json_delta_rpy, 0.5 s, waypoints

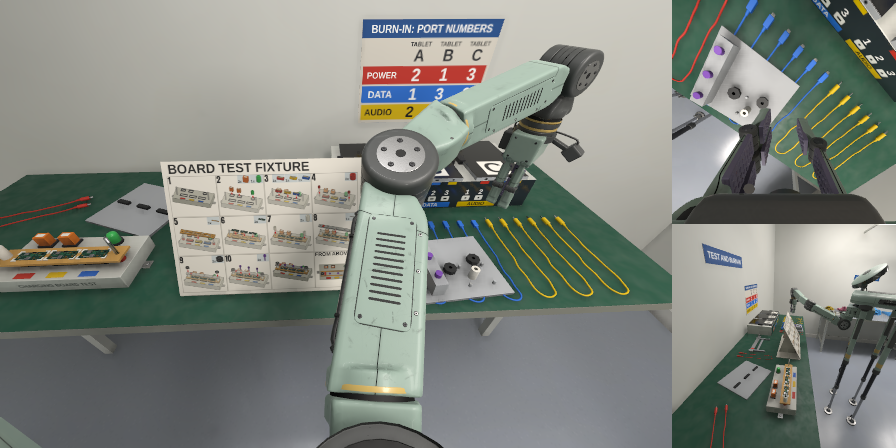R 841 -121 188, 0 0 -100, 92 -40 0, 33. Base. Head 23 41. Camera 234 33 534, 69 29 -66, 39 -92 0

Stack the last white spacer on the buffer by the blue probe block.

{"arm": {"position": {"x": -106.4, "y": 8.0, "z": -119.3}, "rotation": {"roll": -0.1, "pitch": 0.2, "yaw": -6.0}}, "base": {"forward": 0.0, "left": -0.1, "turn_left": 0.0}}
